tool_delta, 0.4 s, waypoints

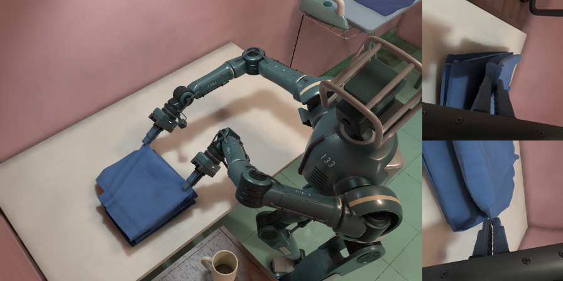R -194 1170 973, -62 54 -57, -40 -84 -37, 4. L -43 1172 783, -64 53 -55, -41 -85 -35, 7. Base. Camera 2107, 2 77 64, 100 -3 0

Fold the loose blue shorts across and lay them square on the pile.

R501479501503500500502 L501479502503500500499 B500500500
